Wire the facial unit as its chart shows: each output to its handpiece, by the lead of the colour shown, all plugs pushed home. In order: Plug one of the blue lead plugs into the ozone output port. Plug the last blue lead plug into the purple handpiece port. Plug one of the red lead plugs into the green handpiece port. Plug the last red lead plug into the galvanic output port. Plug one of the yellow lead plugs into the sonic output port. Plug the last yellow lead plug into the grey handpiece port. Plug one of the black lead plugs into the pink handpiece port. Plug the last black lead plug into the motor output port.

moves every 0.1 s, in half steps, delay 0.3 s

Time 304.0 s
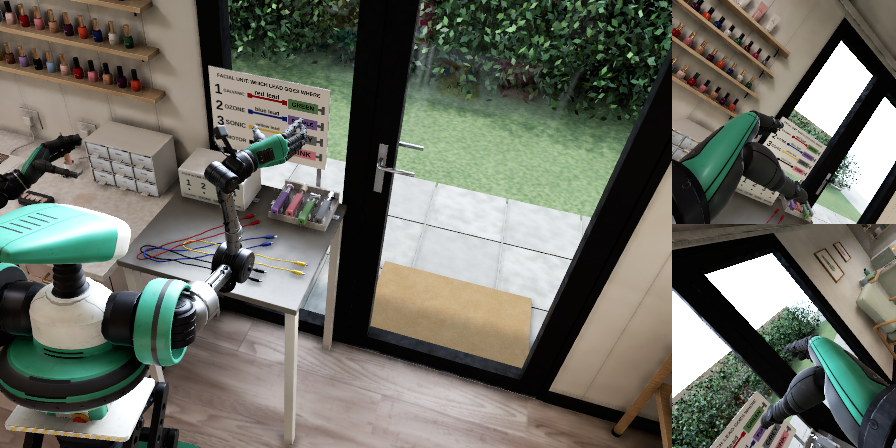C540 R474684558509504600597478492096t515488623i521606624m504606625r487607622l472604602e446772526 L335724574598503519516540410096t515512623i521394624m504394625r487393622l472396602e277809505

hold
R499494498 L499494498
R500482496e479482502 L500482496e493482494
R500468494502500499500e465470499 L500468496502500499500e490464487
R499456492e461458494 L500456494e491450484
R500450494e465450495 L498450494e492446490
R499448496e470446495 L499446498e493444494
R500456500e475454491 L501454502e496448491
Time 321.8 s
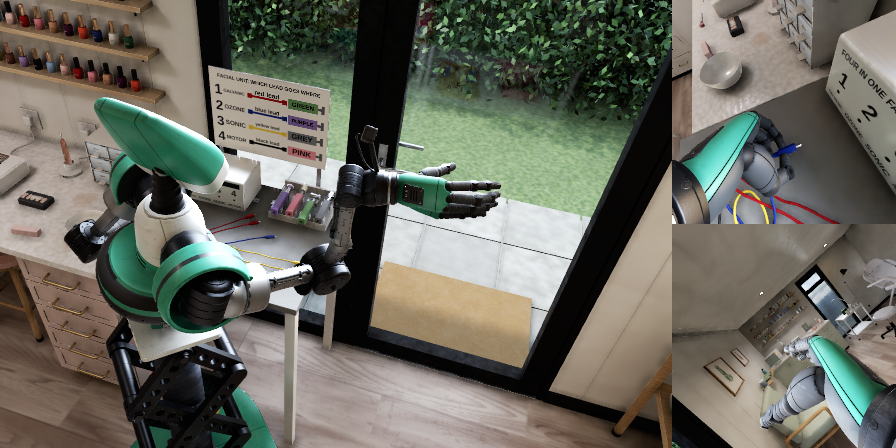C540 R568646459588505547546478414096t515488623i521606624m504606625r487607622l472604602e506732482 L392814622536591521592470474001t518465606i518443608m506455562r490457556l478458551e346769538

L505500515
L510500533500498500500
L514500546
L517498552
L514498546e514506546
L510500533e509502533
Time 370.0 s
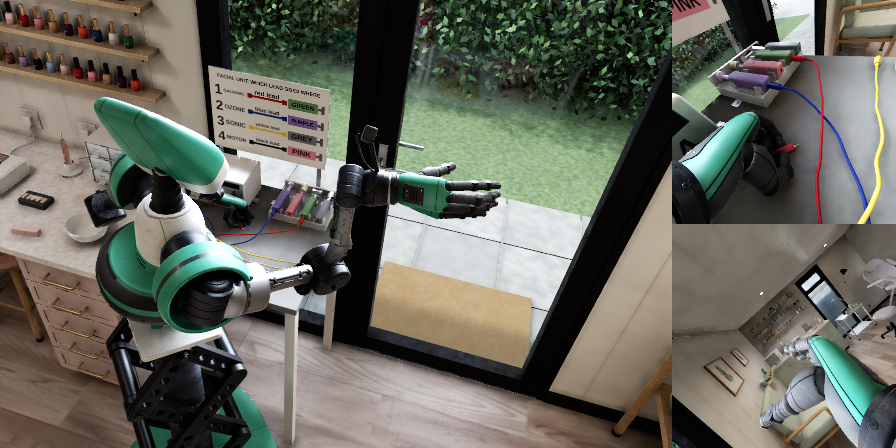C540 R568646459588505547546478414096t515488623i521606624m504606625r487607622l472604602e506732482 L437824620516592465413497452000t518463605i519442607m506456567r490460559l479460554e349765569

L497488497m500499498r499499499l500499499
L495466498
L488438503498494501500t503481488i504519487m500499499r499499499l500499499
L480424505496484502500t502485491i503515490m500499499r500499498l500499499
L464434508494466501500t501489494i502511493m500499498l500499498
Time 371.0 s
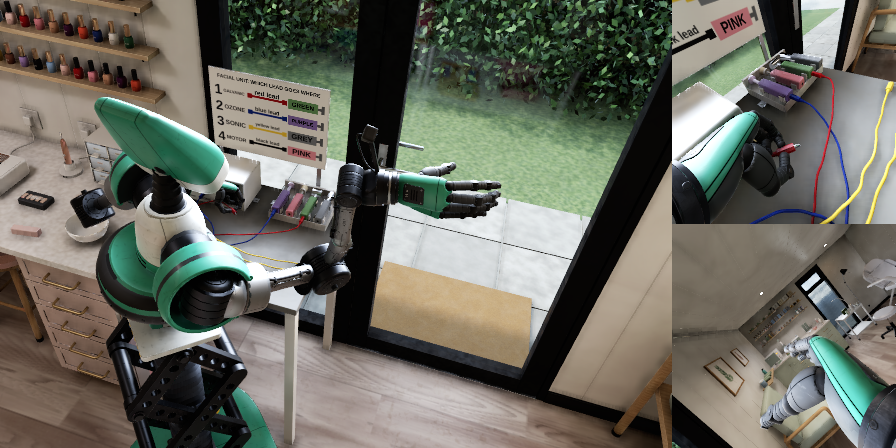C540 R569646459588505547546478414096t515488623i521606624m504606625r487607622l472604602e506732482 L429807622523591466426493433000t518464606i518442607m506454561r490458555l478458550e341761562

L446502511490440502500
L445502510490442502500
L445500510492442501500
L445500510492442501500
L445500510490440502500
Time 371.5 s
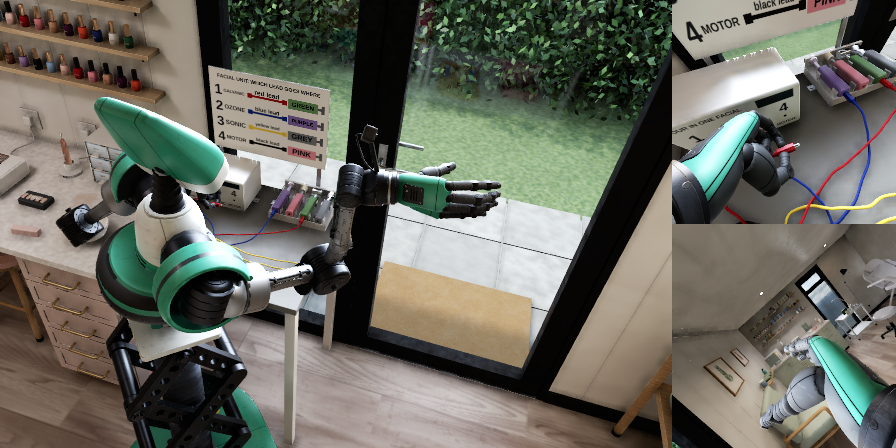C540 R568646459588505546546478414096t515488623i521606624m504606625r487607622l472604602e506732482 L414806626539589475473485405000t518464606i518442607m506455562r490457556l478458551e339763545

L447502509490440502500
L448502511492442501500e520516480
L448502511489442501500e500500496
L448502511489440501500e502502504
L450504512490440502500e501502511
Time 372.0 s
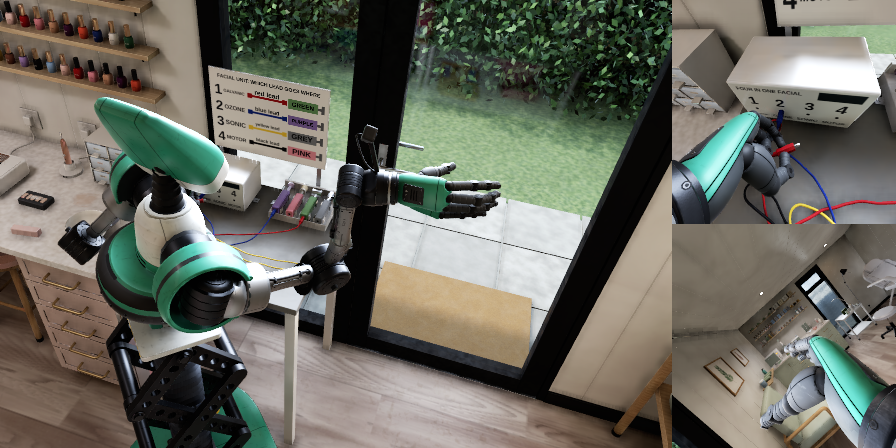C540 R568646459588505546546478414096t515488623i521606624m504606625r487607622l472604602e506732482 L399806629547588492527477406000t518463606i518442607m506455562r490457556l478458551e345768533

L456510514490442502500e496500524
L464516518492442501500e490494535
L474522521492448501500t503481488i505519486e503506540
L486526522492454501500t502485492i503515490m500500499r500499499l500500499e520520539
L497526521494464501500t501490495i502511493
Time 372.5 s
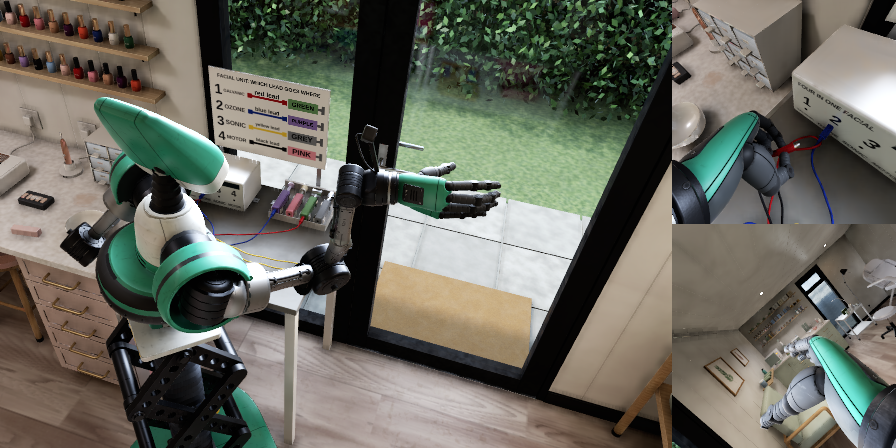C540 R568646459588505547546478414096t515488623i521606624m504606625r487607622l472604602e506732482 L386807633546588510571470437000t518463606i518442607m506455562r490457556l478458551e345768535

L503522516496476502500t501492496i502509494
L502514510498488501500
Lm500500501l500500501
hold
hold
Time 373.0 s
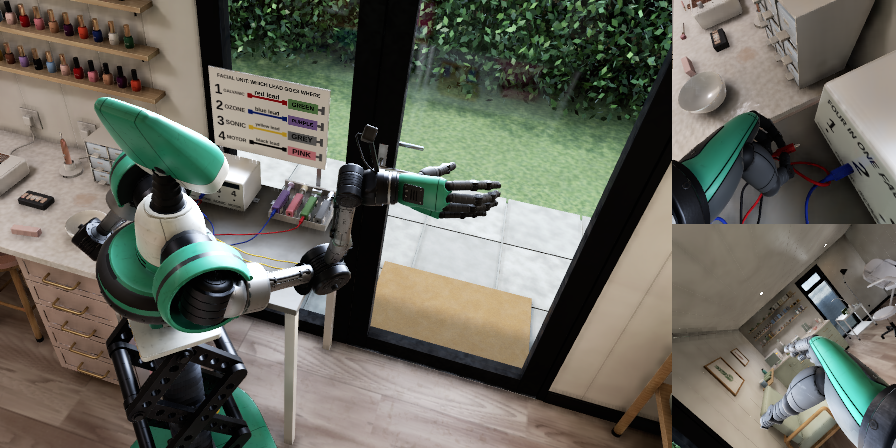C540 R568646459588505547546478414096t515488623i521606624m504606625r487607622l472604602e506732482 L382814638539590522590468470000t518464606i518442607m506455562r490456555l478458550e349772543

hold
hold
L506500513498496501500
L511500528498494501500
L512498536498492501500
L510498537498492501500
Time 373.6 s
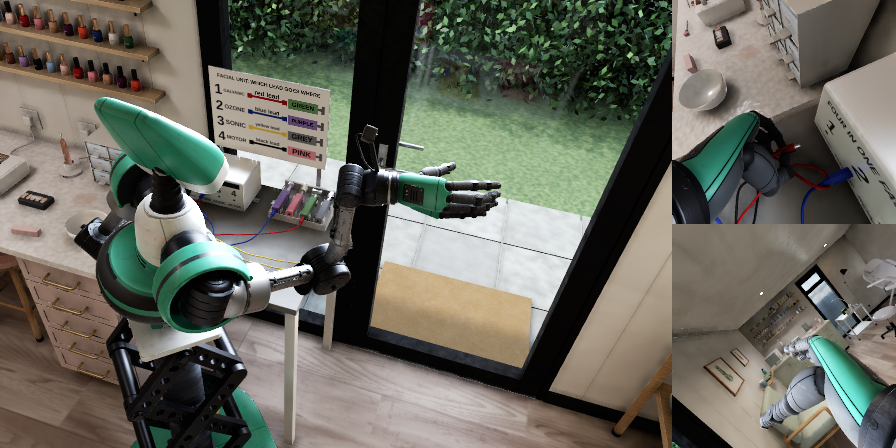C540 R568646459588505547546478414096t515488623i521606624m504606625r487607622l472604602e506732482 L382814639538590522591468472001t518464606i519442607m506455562r490456555l478458550e350772544

L510498533
L509498524498498501500
L506500519
L505500515
L502500510
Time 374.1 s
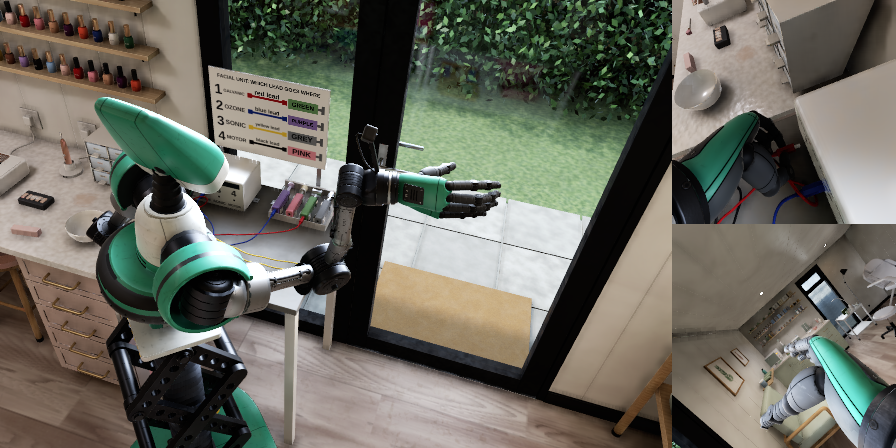C540 R569646459588505547546478414096t515488623i521606624m504606625r487607622l472604602e506732482 L385814648537590523592468477001t518464606i519442607m506455562r490456555l478458550e354774554

Lt502490495i502510494r500500501
Lt502488494i502512492
Lt503486493i502515491
Lt503483491i501517489
Lt504481489i501519487
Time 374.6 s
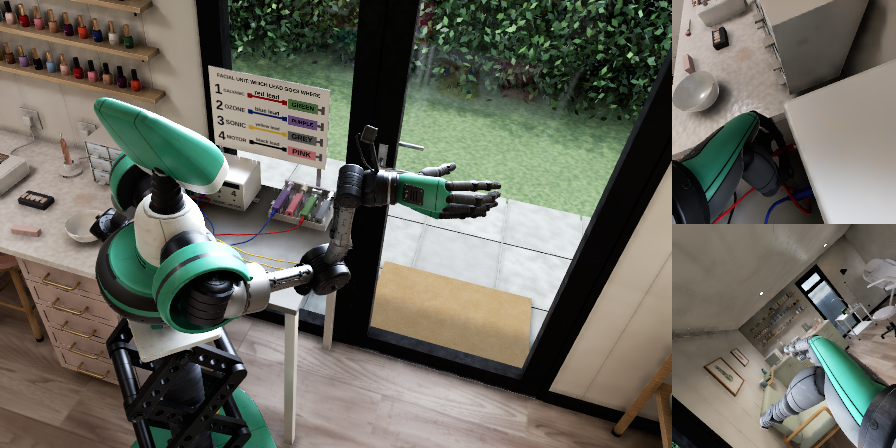C540 R568646458588505547546478414096t515488623i521606624m504606625r487607622l472604602e506732482 L386814650536591522592468478001t517464605i520442607m506455562r490456555l478458551e355774558

Lt505479487i503520485
hold
hold
L502498505497492499500e504498514
L507498510494484496500
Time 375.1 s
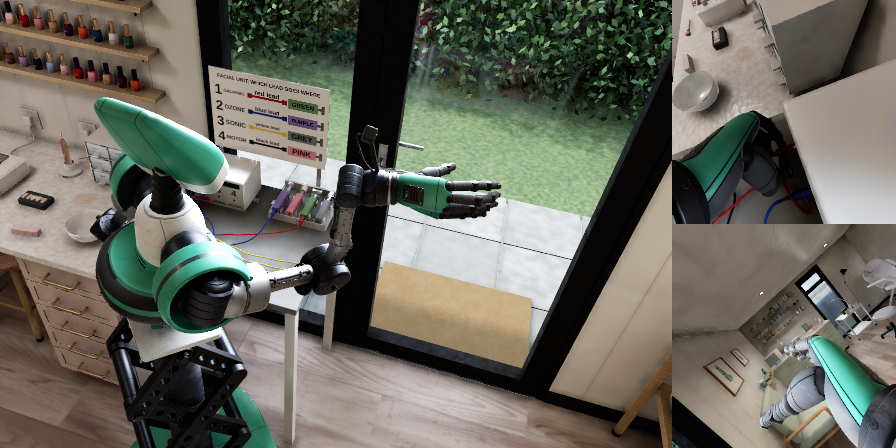C540 R569646459588505546546478414096t515488623i521606624m504606625r487607622l472604602e506732482 L386814650536591522592468478000t517464606i519443607m506455562r490456556l478458551e356774558

L509500516494482496500
L508500518496486495500
L508498518
L506496519499498498500
L507496521t505480487i505520487
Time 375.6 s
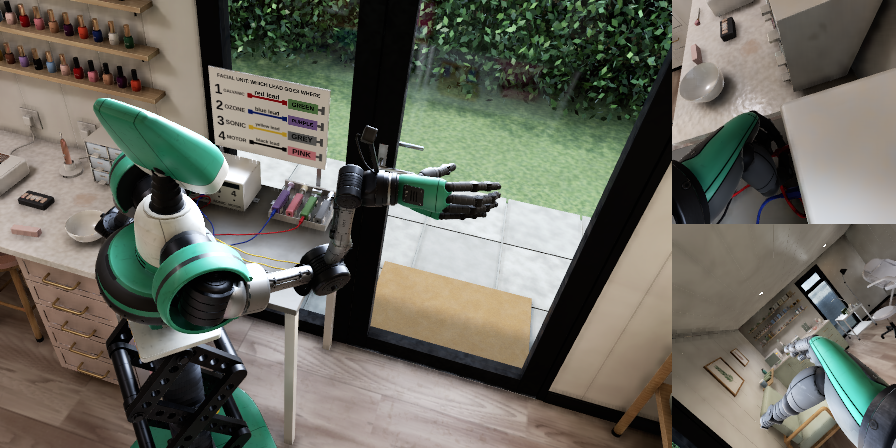C540 R568646458588505547546478414096t515488623i521606624m504606625r487607622l472604602e506732482 L387814651536591522593466489000t516464605i519443607m506455562r490456556l478458551e358775561

L507498521
hold
hold
hold
hold
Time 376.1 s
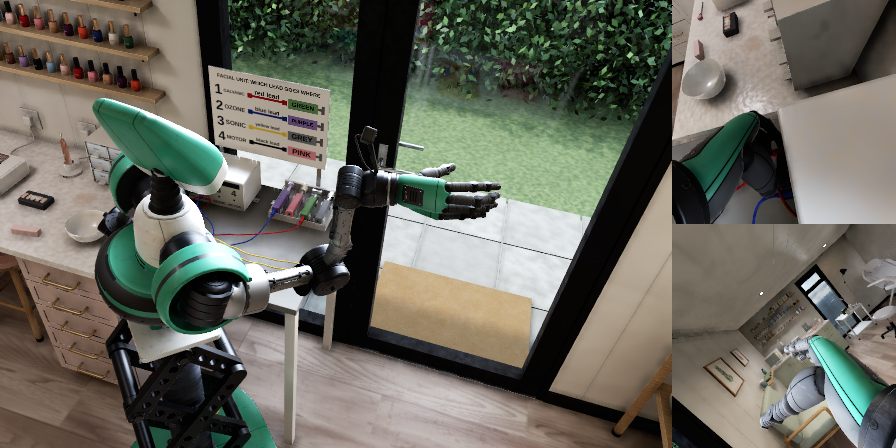C540 R568646458588504547546478414096t515488623i521606624m504606625r487607622l472604602e506732482 L387814652536591522593465492000t514463604i518442607m506455562r490456556l478458551e360775563

L502500505505510502500t505485491i504516490
L498500501509520505500t502495497i501506497
L496500500507520506500t500501500i500500501
L497500499504514505500t499501500i500499500
Lt499502500i500499499
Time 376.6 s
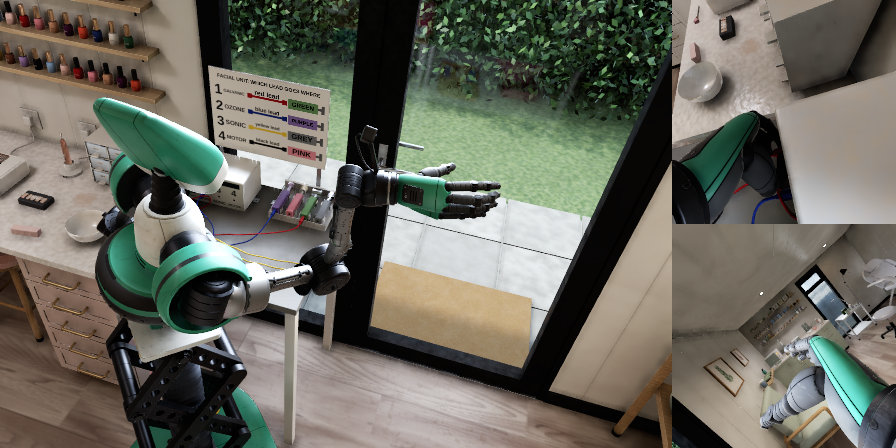C540 R568646458588504547546478414096t515488623i521606624m504606625r487607622l472604602e506732482 L387814653536590523593466486000t515463605i518442607m506455562r490456556l478458551e359775562

Lt500502500i500498499
L499500498t500506501i499495500m500501502r500501501l500501501
L499500498t502507502i499493500m500501505r500500503l501502505
Lt502505501i499496500m500500506r500501504l501501503
Lt503502500m500500506r500502507l501502505
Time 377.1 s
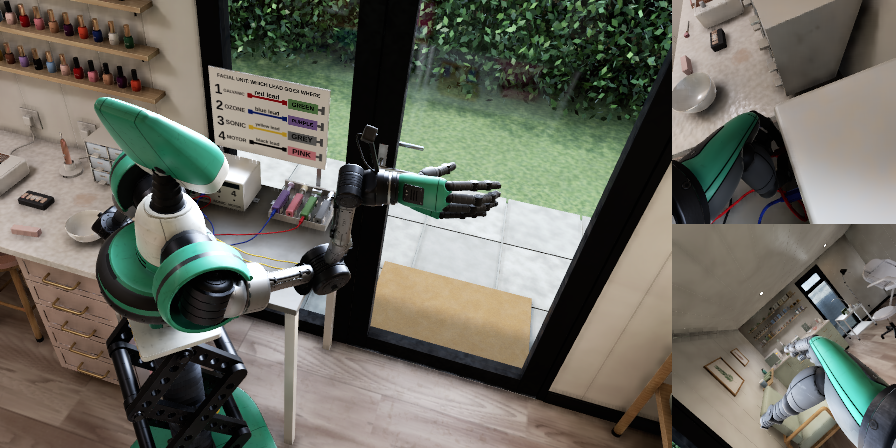C540 R568646459588505546546478414096t515488623i521606624m504606625r487607622l472604602e506732482 L387814653536591522592469478004t514466605i518439607m506455563r490456556l478458551e356774560

L498490496m500500506l500500503
L496474491t501500500m500501505r500500503l500500503
L495454485r500500502l500500502e485492496
L495436478e483490497
L493422475e484490499
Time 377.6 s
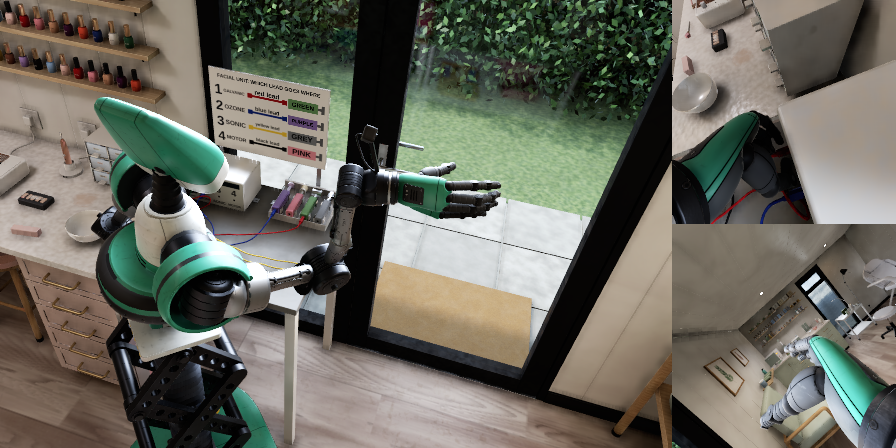C540 R568646459588505547546478414096t515488623i521606624m504606625r487607622l472604602e506732482 L386813652536591522592469478012t517472606i517434608m506456572r490459564l478460557e356774559

L491412471r500501501l501500501e487490501
L492412473e490490507
L492422477l501501501e492492510
L494438483e495494513
L497454488e499496512
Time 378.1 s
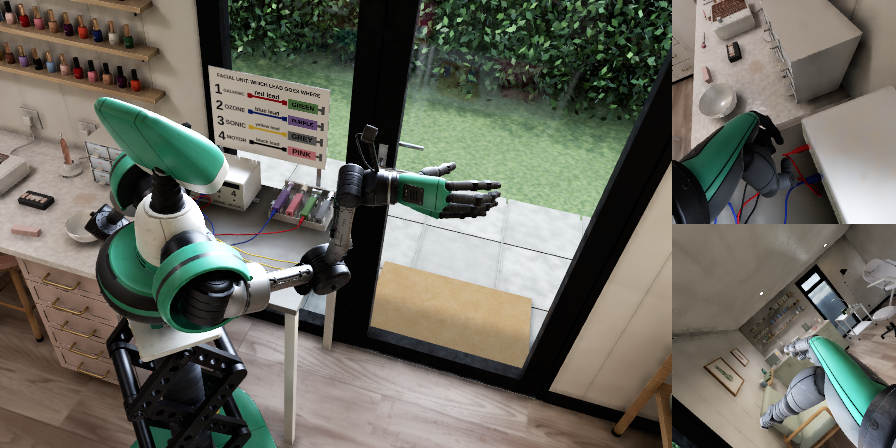C540 R568646459588505546546478414096t515488623i521606624m504606625r487607622l472604602e506732482 L384793645536591523592469478012t517472606i517434608m506457574r490459566l479460559e352772559

L497470493e499496507
L498488496
hold
hold
hold
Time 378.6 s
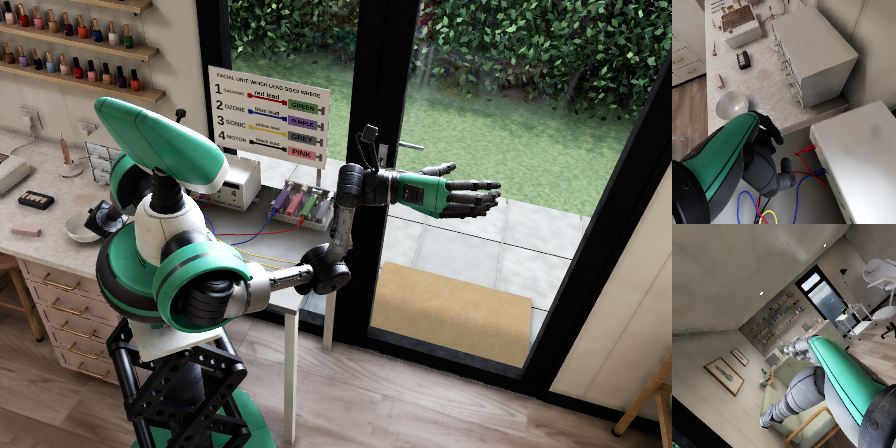C540 R568646459588505546546478414096t515488623i521606624m504606625r487607622l472604602e506732482 L383780642536591522592469478012t517472606i517434608m506457574r490460566l479461560e351770561

B501497502
B503489508
B506478516
B509466524
B512456531
B514448537
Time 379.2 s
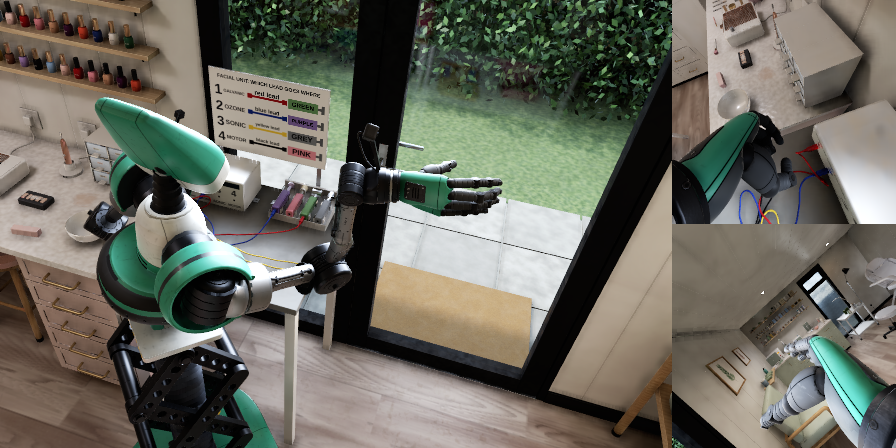C540 R570645460588505548548478415096t515488623i521606624m504606625r487607622l472604602e508732481 L382781640536591522593468479012t517472606i517434608m506457574r490460566l479461560e352770559

B516442542
B518438544
B518438545
B518440544
B516443541
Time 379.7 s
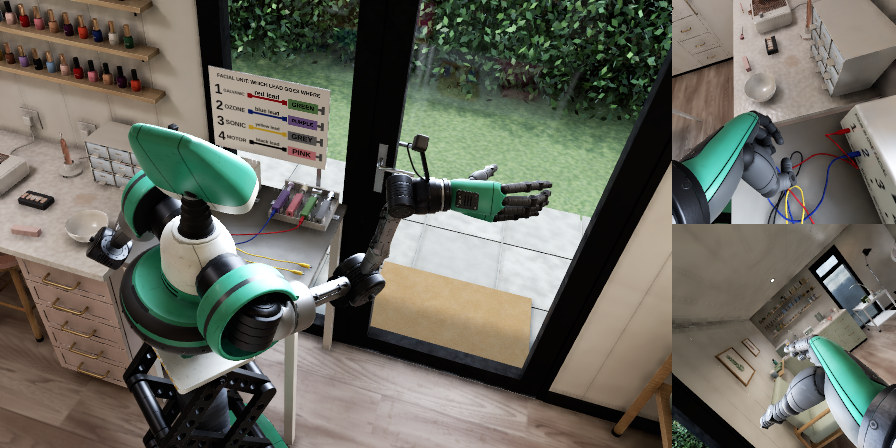C540 R593646460581505559558478422096t515488623i521606624m504606625r487607622l472604602e526732475 L383781614532591527595469491012t517472606i517434608m506457574r490460566l479461560e362770533

B514449536
B512458531
B509468523
B505479515
hold
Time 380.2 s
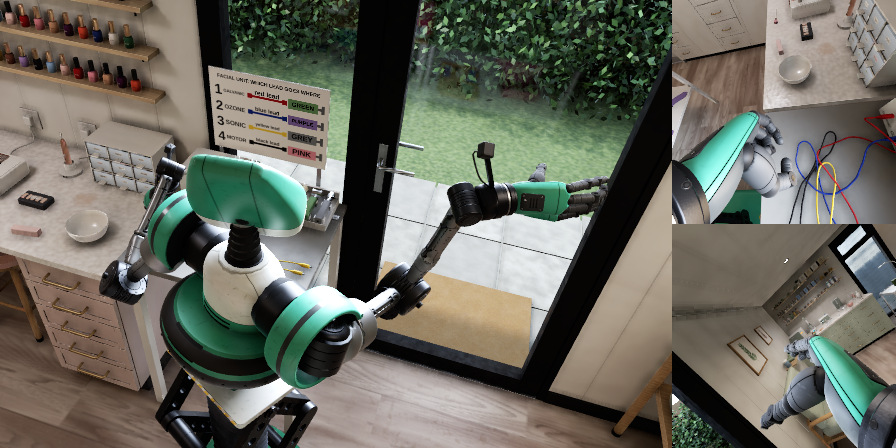C540 R619647465571505570570478432096t515488623i521606624m504606625r487607622l472604602e550732470 L388780586528591532595469506012t517472606i517434608m506457574r490460566l479461560e379770502

hold
hold
hold
hold
hold
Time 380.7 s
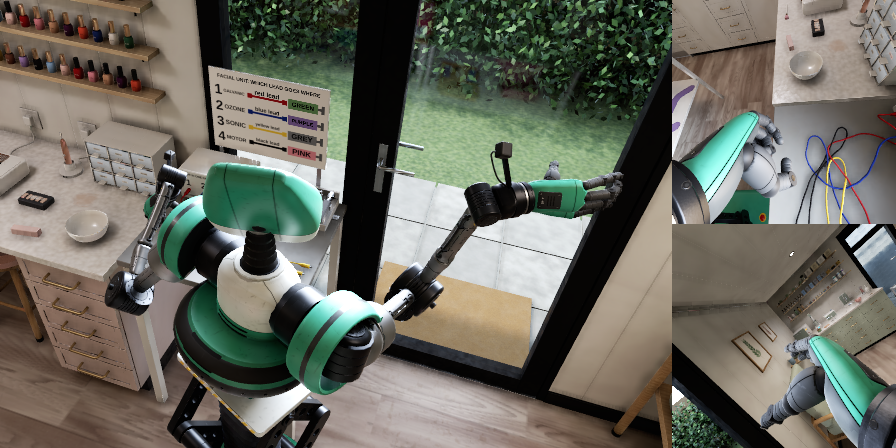C540 R624646468568505573572478434096t515488623i521606624m504606625r487607622l472604602e558732469 L389781579527591533595469509012t517472606i517434608m506457574r490460566l479461560e385770493

hold
hold
hold
L516506499502510500500
L538512495504522502500
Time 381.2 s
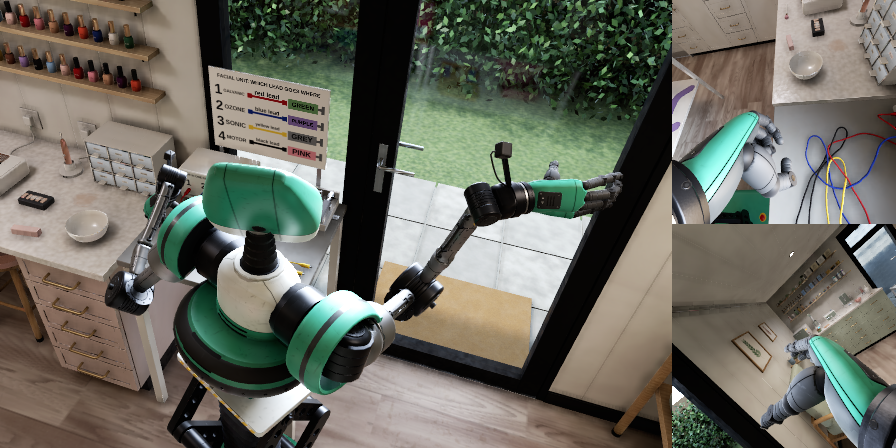C540 R624646468568505573572478434096t515488623i521606624m504606625r487607622l472604602e558732469 L389780579527591533595469509012t517472606i517434608m506457574r490460566l479461560e385770493

L558520493506534503500
L568526494506542503500
L576534501508548503500
L583538506510554503500e491490471
L587542508510556503500e488488477
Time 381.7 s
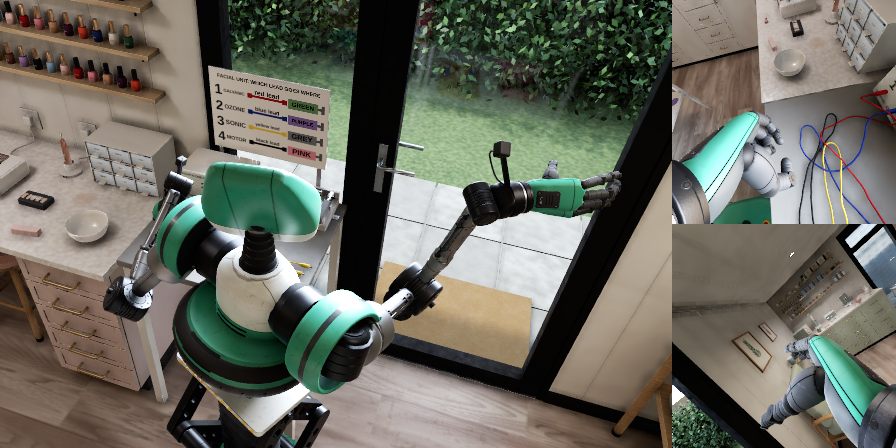C540 R624646468568505573572478434096t515488623i521606624m504606625r487607622l472604602e557732469 L398784578531590530595471490012t517472606i517434608m506457574r490460566l479461560e385771489

L591544506511556505500e489488485
L593542502511556505500
L596538495510556503500
L595536487510556503500
L597532481510558503500e485486509
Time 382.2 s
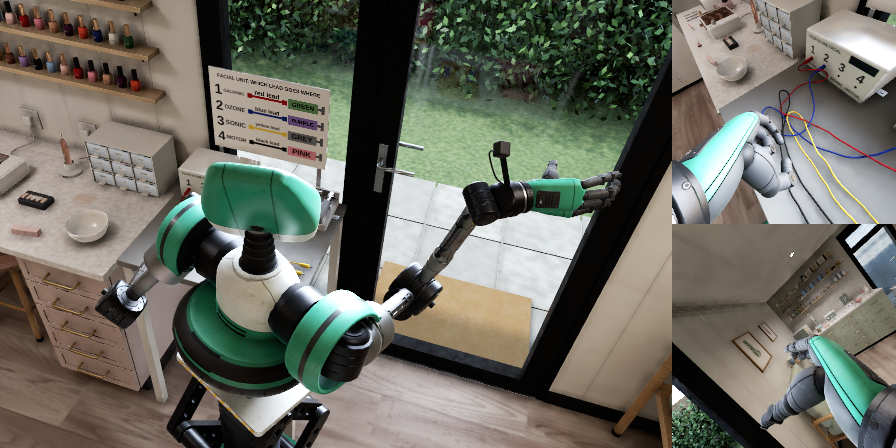C540 R624646468568505573572478434096t515488623i521606624m504606625r487607622l472604602e558732469 L421795579540590520579477443012t517472606i517434608m506457574r490460566l479461560e383769482

L596526475510558503500e481484516
L594522471510556503500e484486524
L594518469510556503500e489488531
L594518471510556503500e492490543
L594522479510556503500
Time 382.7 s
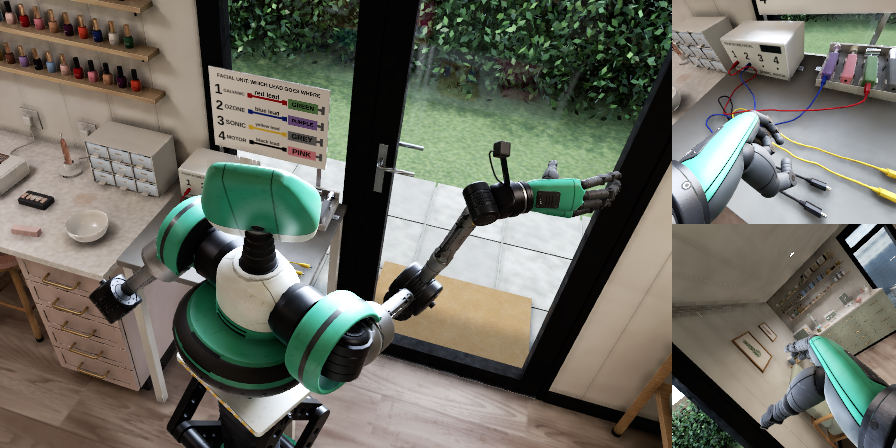C540 R624646468568505573572478434096t515488623i521606624m504606625r487607622l472604602e558732469 L447804574543590505540486409012t517472606i517434608m506457574r490460566l479461560e380766484

L591528486509554505500
L581528490509550505500
L570524494508542503500
L554518495506532501500
L536512497504522500500
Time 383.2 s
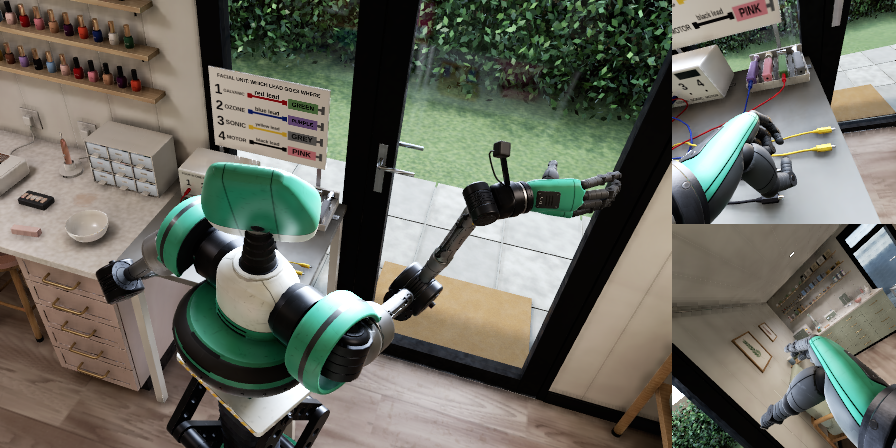C540 R624646468568505573572478434096t515488623i521606624m504606625r487607622l472604602e558732469 L472810567538592492491495401012t517472606i517434608m506457574r490460566l479461560e379764497

L518506498502512500500
hold
hold
hold
hold
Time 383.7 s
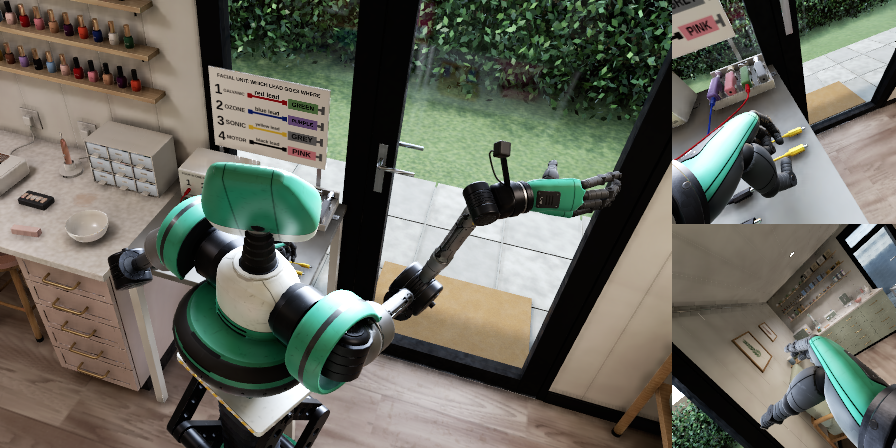C540 R624646468568505573572478434096t515488623i521606624m504606625r487607622l472604602e558732469 L483814566535593488469499405012t517472606i517434608m506457574r490460566l479461560e383764508

L510512503496498500500t500498500i500502500
L521528506494496501500t501497499i501503499l500500499
L521536506496496502500t500498500i500502500l500499500
L514538505498498502500t500498499i500503499
L506532501498498500500t500500501i500500501e512510501
L502524500e504504500
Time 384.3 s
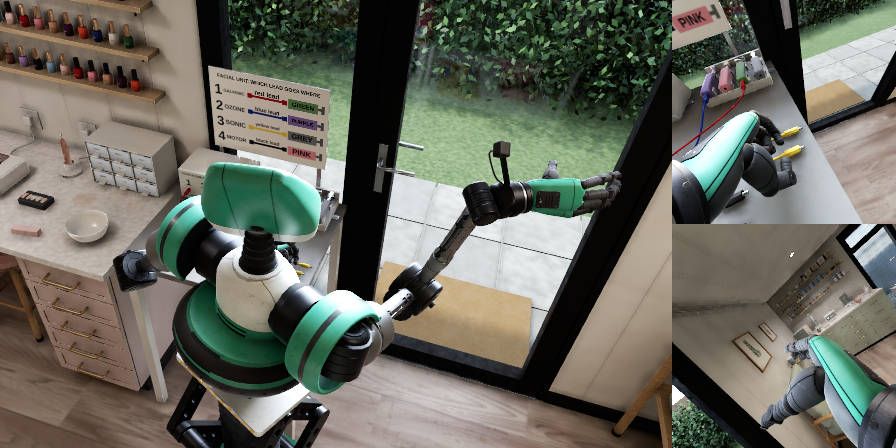C540 R624646468568505573572478434096t515488623i521606624m504606625r487607622l472604602e558732469 L485818567535593486471496404009t517470606i518436607m506457574r490460566l479461559e385766509

L500512500l500501500
hold
hold
Li499498501
Lt500497500i500502501
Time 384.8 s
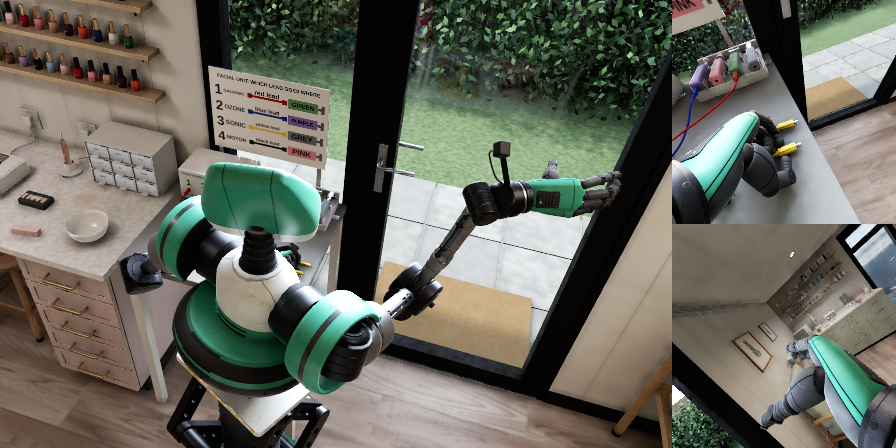C540 R624646468568505573572478434096t515488623i521606624m504606625r487607622l472604602e558732469 L487824567535593485472495404008t517470607i518437607m506457574r490460566l479461560e388769509

Lt500495500i500504501
hold
L498506498i500505500
Lt500503500i500501500
Lt501494496i502508496m500500499r500500499l500499499
Lt502484490i503515491m500500497r500500497l501500497
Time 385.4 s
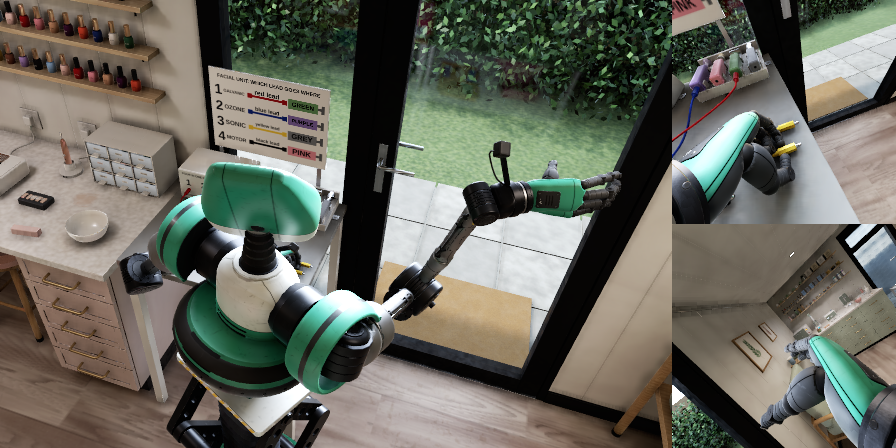C540 R624646468568505573572478434096t515488623i521606624m504606625r487607622l472604602e558732469 L487824567535593486472496404003t517466607i518440608m506457574r490460566l479461560e389769509

Lt503478486i504519487l501500497
L500502498m500500497r500500497l501500497
Lt503479487i504520487m500500497r500500497l501500497
Lm500500497r500500497
Lm500500497r500500497l500500498
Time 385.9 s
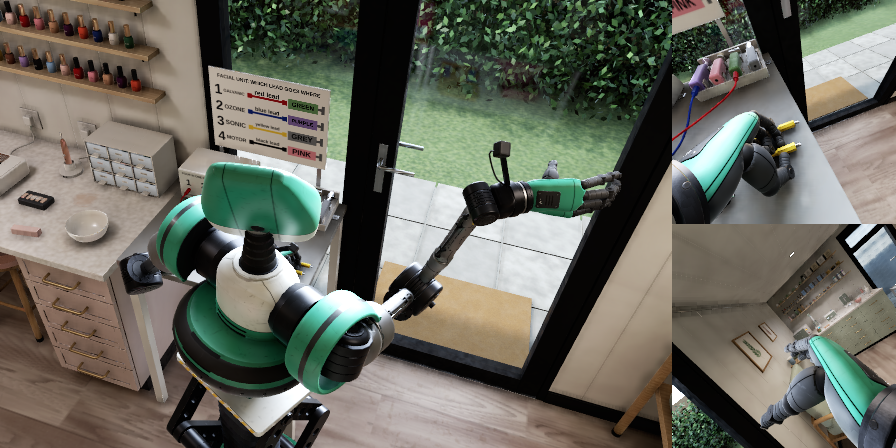C540 R624646468568505573572478434096t515488623i521606624m504606625r487607622l472604602e558732469 L487825567535593486472495404000t518464605i519443606m506457571r490460563l479461557e388769509

hold
Lm500500497r500499497l500499498
hold
hold
L498502498m500499498r499499499l500499499
L498488498
